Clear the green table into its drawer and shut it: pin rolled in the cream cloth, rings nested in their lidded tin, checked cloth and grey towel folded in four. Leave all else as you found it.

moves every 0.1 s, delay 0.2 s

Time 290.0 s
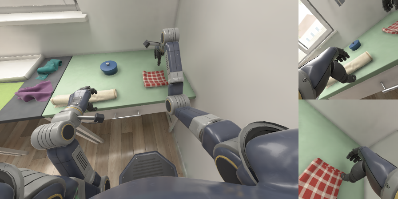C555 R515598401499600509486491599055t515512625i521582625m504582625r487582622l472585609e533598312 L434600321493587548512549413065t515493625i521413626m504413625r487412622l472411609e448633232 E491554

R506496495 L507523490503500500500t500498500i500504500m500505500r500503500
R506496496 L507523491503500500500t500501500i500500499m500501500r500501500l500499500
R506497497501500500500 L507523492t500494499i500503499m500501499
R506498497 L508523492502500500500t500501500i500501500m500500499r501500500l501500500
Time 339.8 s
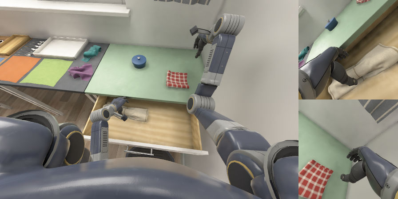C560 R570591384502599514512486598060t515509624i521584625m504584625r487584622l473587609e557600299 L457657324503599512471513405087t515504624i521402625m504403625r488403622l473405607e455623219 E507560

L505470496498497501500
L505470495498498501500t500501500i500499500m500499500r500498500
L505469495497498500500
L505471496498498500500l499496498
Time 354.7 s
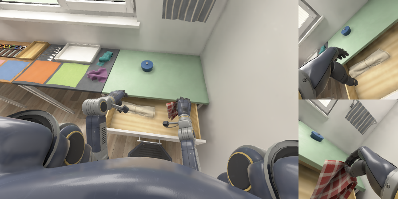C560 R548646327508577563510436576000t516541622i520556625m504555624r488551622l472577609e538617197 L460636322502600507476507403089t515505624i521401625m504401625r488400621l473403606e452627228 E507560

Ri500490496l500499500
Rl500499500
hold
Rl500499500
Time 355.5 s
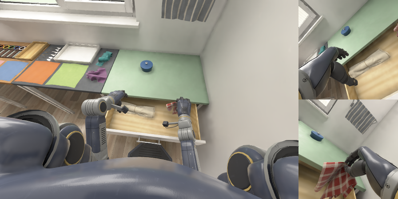C560 R548646327508577564510436576000t516541622i521556625m504555624r488551622l472575609e537616197 L460636322502600507477507403089t515505624i521401625m504401625r488400621l473403606e453627228 E507560

R506497506491500501500l501499500
R507495509488500502500l501499500
R507496509487500502500
R506496508487500501500l500499500
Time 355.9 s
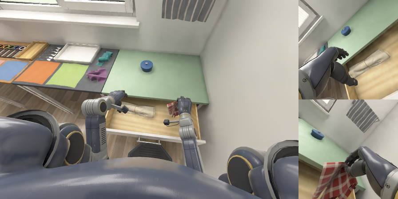C560 R550646329507582557510443581000t516541622i521556625m504555624r488551622l472574609e552621202 L460636322502600507477507403089t515505624i521401625m504401625r488400621l473403606e453627228 E507560

R506495508487500501500
R506495508487500501500
R506496508487500501500l500499500
R507496508487501502500
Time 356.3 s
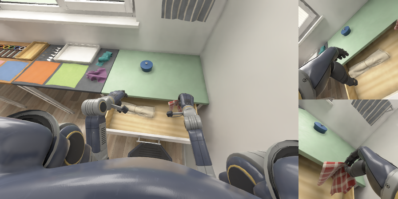C560 R553644332505592540511460591000t516541623i521556625m504555624r488551622l473573609e556627214 L460636322502600507477507403089t515505624i521401625m504401625r488400621l473403606e453627228 E507560

R507496509487501502500
R507496509486500501500l500499500
R507497508486500501500
R507497508487500502500
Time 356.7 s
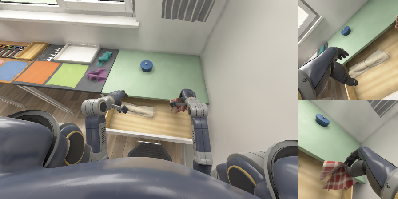C560 R555643335503597523513476596000t516540623i521556625m504555624r488551622l473573609e554630226 L460636322502600507477507403089t515505624i521401625m504401625r488400621l473403606e453627228 E507560

R507497508487500502500l500499500
R505497505491500501500
hold
R500499499l500499500
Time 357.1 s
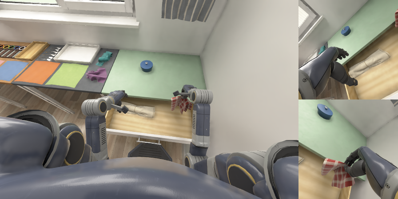C560 R558642338500600503513497599000t516540623i521556625m504555624r488551622l472572609e553631244 L460636322502600507477507403089t515505624i521401625m504401625r488400621l473403606e453627228 E507560

hold
hold
Rl500499500
hold
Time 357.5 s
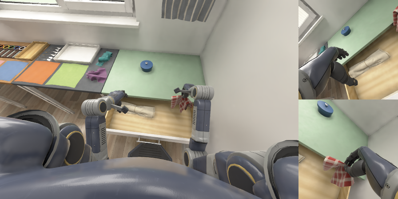C560 R558642339500600500513500599000t516540623i521556625m504555624r488551622l472571609e553631246 L460636322502600507477507403089t515505624i521401625m504401625r488400621l473403606e453627228 E507560

hold
Rl500499500
hold
hold
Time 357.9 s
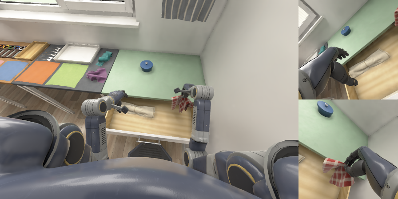C560 R558642339500600500513500599000t516540623i521556625m504555624r488551622l472570609e553631246 L460636322502600507477507403089t515505624i521401625m504401625r488400621l473403606e453627228 E507560

Rl500499500
Rt501513495
hold
R500499499l500499500
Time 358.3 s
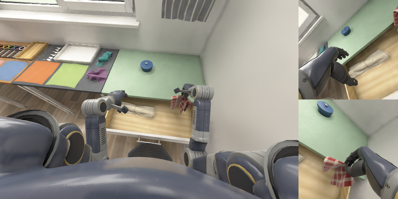C560 R558642339500600500513500599000t516540623i521556625m504555624r488551622l472569609e553631246 L460636322502600507477507403089t515505624i521401625m504401625r488400621l473403606e453627228 E507560

hold
hold
Rl501499500
hold
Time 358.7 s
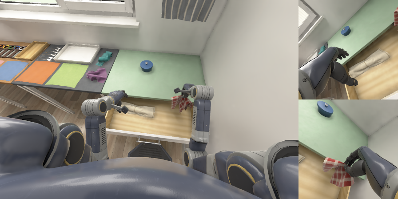C560 R558642339500600500513500599000t516540623i521556625m504555624r488551622l472568609e553631246 L460636322502600507477507403089t515505624i521401625m504401625r488400621l473403606e453627228 E507560

hold
Rl500499500
hold
hold
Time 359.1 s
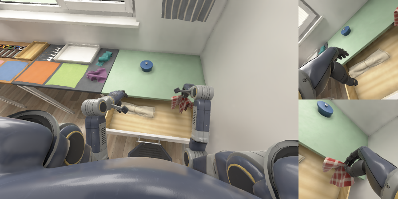C560 R558642339500600500513500599000t516540623i521556625m504555624r488551622l473567609e553631246 L460636322502600507477507403089t515505624i521401625m504401625r488400621l473403606e453627228 E507560

Rl500499500
hold
Rl500499500
Rl500499500
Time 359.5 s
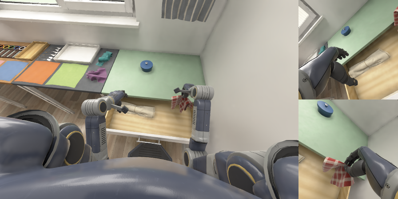C560 R558642339500600500513500599000t516540623i521556625m504555624r488551622l472567609e553631246 L460636322502600507477507403089t515505624i521401625m504401625r488400621l473403606e453627228 E507560

hold
Rl500499500
hold
Rl501499500
